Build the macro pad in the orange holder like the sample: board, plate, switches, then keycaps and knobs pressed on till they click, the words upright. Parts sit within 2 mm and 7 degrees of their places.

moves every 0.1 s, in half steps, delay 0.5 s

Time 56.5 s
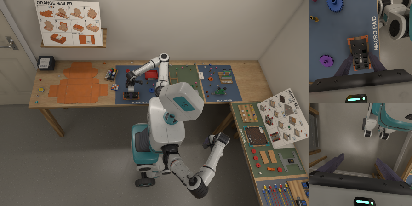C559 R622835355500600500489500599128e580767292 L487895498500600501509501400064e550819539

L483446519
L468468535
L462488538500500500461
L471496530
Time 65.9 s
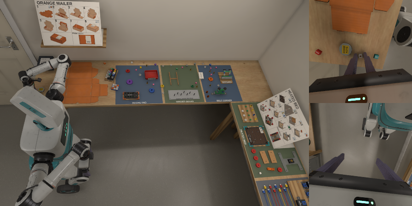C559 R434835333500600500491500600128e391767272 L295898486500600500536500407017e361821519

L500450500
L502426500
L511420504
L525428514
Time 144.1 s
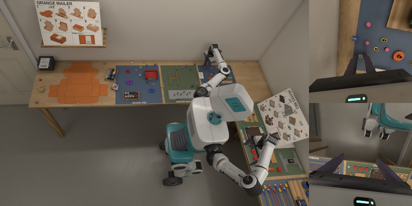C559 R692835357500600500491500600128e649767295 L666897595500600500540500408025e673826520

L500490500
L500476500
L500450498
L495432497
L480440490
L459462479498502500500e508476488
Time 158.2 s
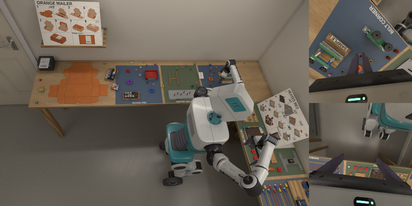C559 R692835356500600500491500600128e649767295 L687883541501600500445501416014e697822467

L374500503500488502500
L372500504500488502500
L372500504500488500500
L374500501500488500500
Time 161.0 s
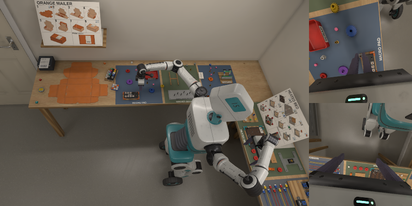C559 R692835357500600500491500600128e649767295 L502882506502600500506500400014e570827525

L500504502
hold
hold
hold
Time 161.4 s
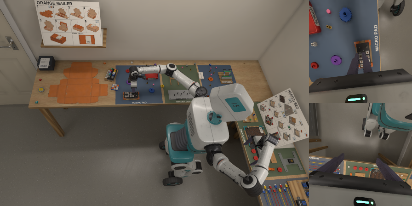C559 R692835357500600500491500600128e649767295 L492885503500600500509500400014e564828520

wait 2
L500506500
L500512500
L500520502
L500524502
L500522502
L500514500
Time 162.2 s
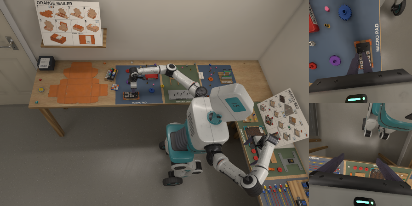C559 R692835357500600500491500600128e649767295 L492886503500600500510500400014e565828520

L500510500
hold
L500502500500500498500
hold
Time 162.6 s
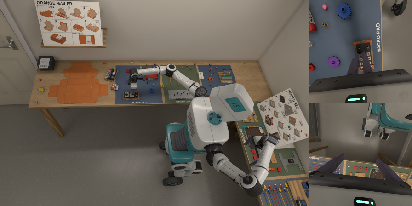C559 R692835357500600500491500600128e649767295 L492891503500600500510500400014e565830520

hold
hold
L500502500500500500510
L500502500500500500507
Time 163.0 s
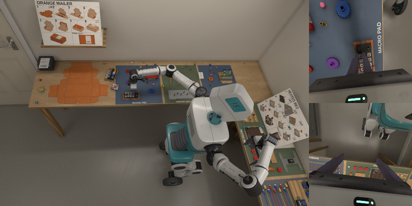C559 R692835357500600500491500600128e649767295 L492893503500600500509500400014e565830520

hold
hold
L500502500
hold
L500496500
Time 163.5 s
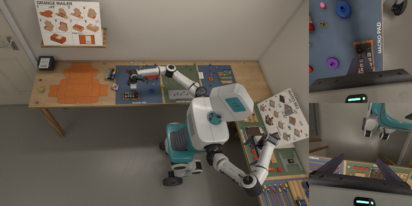C559 R692835357500600500491500600128e649767295 L492893503501600500510500400014e565830520

L500484500
L500466502500502500506
L505448503
L520452510500504500500
L541474521500510502500
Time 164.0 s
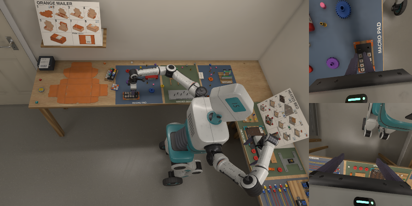C559 R692835357500600500491500600128e649767295 L492892503501600500510500400021e565830520

L564490535500516502500
L588498548500520500500
L602500554498524500500
L608500557498526502500
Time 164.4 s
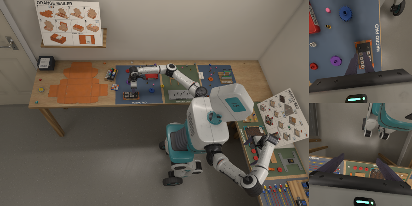C559 R692835356500600500491500600128e649767295 L494883504501600500508500400027e566827521

L608500557500526502500
L608500557500526500500
L609500559498526500500
L609500559498526500500
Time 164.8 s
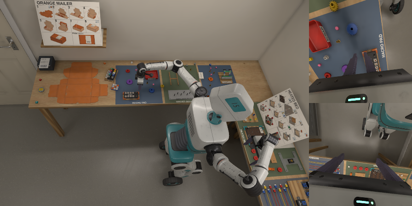C559 R692835357500600500491500600128e649767295 L512882514499600500493500400027e584827534

L609500559500526500500
L609500559502524500500
L608500557500524500500
L609500559500526500500e611490471
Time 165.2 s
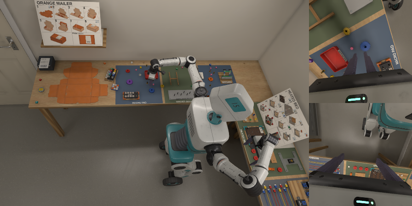C559 R692835357500600500491500600128e649767295 L536882527496600501473500404027e611822542

L609500559500526502500
L606500557502526502500
L606500557502526500500
L609500559502526500500
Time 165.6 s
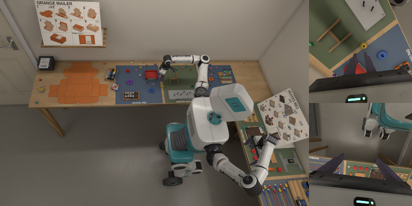C559 R692835357500600500491500600128e649767295 L560882540496600502455500411027e638817540

L609500561502526500500
L609500559502526500500
L609500559502526502500
L607498559502524502500
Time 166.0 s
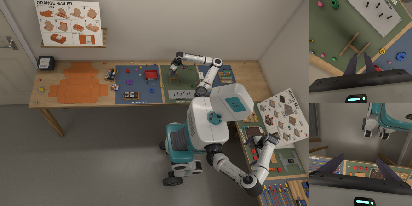C559 R692835357500600500491500600128e649767295 L584882553495600504438500422027e660816530

L609498559502524500500
L609500559502526500500
L609500559502526500500
L609500559502526500500
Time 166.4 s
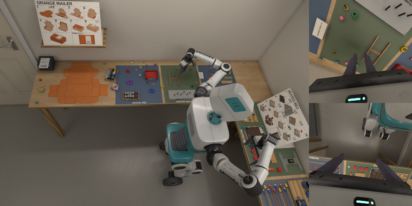C559 R692835357500600500491500600128e649767295 L608882566494600506423500436027e674816519

L609500559504526499500
L609500559504526499500
L609500561504526499500
L607500561504526499500
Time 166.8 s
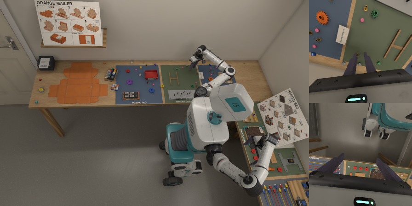C559 R692835357500600500491500600128e649767295 L633882579495600508413499452027e680817513

L603500558504524499500
L598498555504524497500e469494532
L582500546504520497500
L555504534504514497500
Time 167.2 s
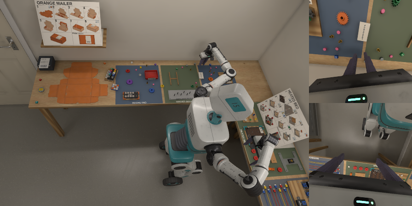C559 R692835357500600500491500600128e649767295 L657882592496599510405499470027e680819513

L530514521
L510522510502502498500
L501520506
hold
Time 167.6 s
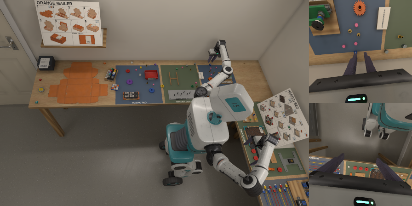C559 R692835356500600500491500600128e649768295 L678882603498599512401499487027e674819520

hold
hold
hold
hold
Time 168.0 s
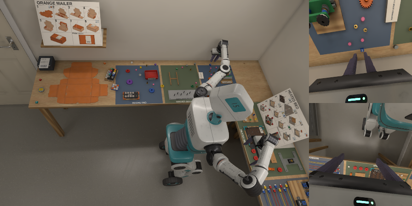C559 R692835357500600500491500600128e649768295 L683886606499599513400500490027e671822522

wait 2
L498508498
L495518497
L491532498
L489542498500498502500
L492542500
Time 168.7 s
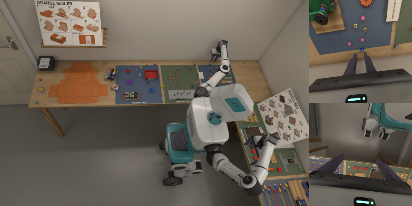C559 R692835357500600500491500600128e649768295 L682886606499599514400500490027e671822522

L498534498
L500524500
L500514500
L498506500
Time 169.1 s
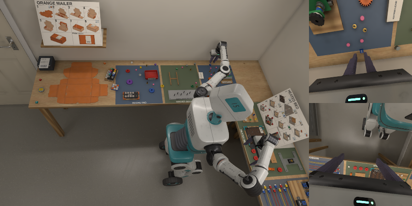C559 R692835357500600500491500600128e649768295 L681891605499599514400500490027e672825521

hold
L500504500500500500500
hold
L500504500500500500473
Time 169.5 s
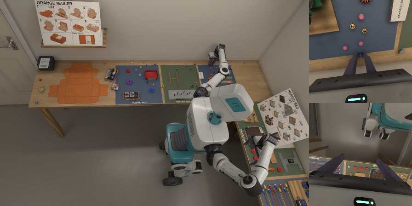C559 R692835357500600500491500600128e649768295 L680898605498599514401500489027e672828521

hold
hold
hold
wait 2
L500502500
